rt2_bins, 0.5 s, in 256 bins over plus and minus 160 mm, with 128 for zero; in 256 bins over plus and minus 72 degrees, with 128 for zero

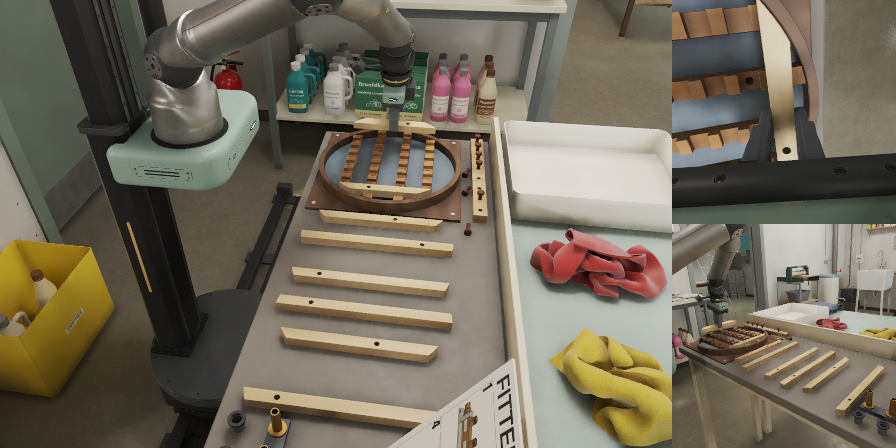R 465 214 74, 0 18 -98, 1 98 18, 20. Base. Camera 545 -972 703, -15 77 -62, 98 17 -2

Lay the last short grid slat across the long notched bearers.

0 128 132 115 128 128 129 255 128 128 128
